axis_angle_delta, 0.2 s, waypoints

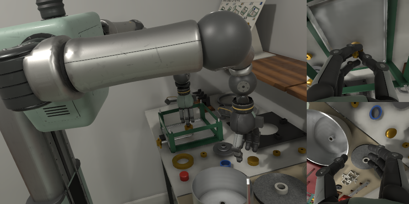R 525 8 956, -1 -1 -100, 62 79 -2, 49, tips 0 -35 145, 23 32 146, 0 33 146, -23 33 147. L 378 412 876, 1 0 -100, 11 99 0, 11, tips 0 9 145, 23 2 143, 0 -19 147, -23 2 143. Base. Camera 338 -659 1448, -10 92 -38, 99 3 -17

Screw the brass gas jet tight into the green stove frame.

right position: 0.0 0.0 0.0; gripper: 4.9; thumb: 0.0 -0.1 0.0; index: 0.0 0.0 0.0; middle: 0.0 0.0 0.0; ring: 0.0 0.0 0.0
left position: -0.1 -0.2 0.1; rotation: 0.00 0.04 -1.00 14.5; gripper: 0.0; thumb: 0.0 -1.5 -0.7; index: 0.0 -0.1 0.0; middle: 0.0 1.5 -0.5; ring: 0.0 0.0 0.0
base: 0.0 0.0 0.0
